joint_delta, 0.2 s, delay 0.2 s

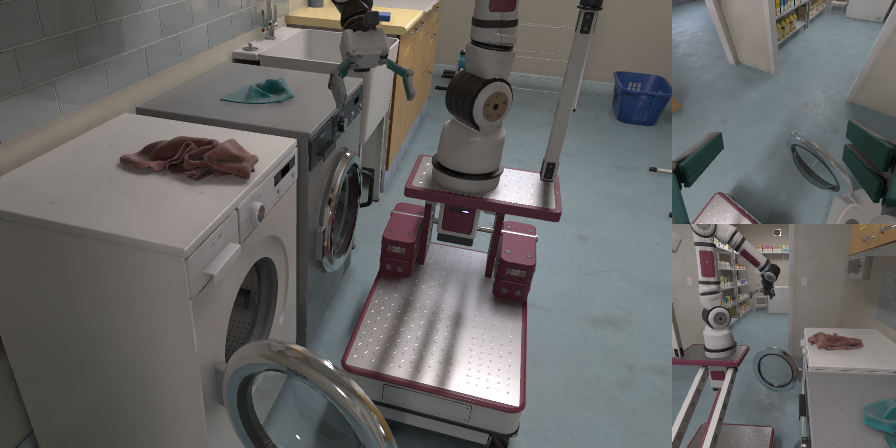R joints 48 -6 -18 134 55 72 56, 588 -169 1114, 69 42 -59, 50 -86 -3, 120. Torso joints 357. Camera 1566 39 1435, -83 -23 -51, -29 96 4

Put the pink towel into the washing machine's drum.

R536555461478509421549500
